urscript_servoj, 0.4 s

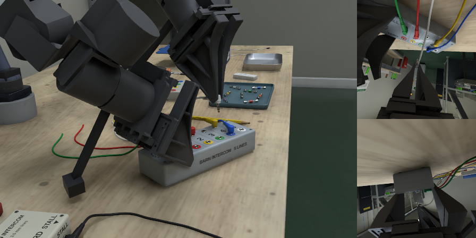R joints 10 6 134 -4 52 -31, 415 -148 32, 43 70 -57, -85 53 1, 65. L joints 47 36 69 33 105 21, 462 -88 104, 63 -29 -72, 36 93 -6, 8. Camera 608 -634 272, -33 88 -34, 94 33 -4
servoj([0.1794, 0.0978, 2.3453, -0.0676, 0.9133, -0.5483]) # right
rq_move(35) # right
servoj([0.8204, 0.6308, 1.2020, 0.5839, 1.8369, 0.3707]) # left
rq_move(227) # left

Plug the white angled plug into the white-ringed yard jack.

rq_move(69) # right
servoj([0.7317, 0.6834, 1.1611, 0.6369, 1.6655, 0.1400]) # left
rq_move(255) # left
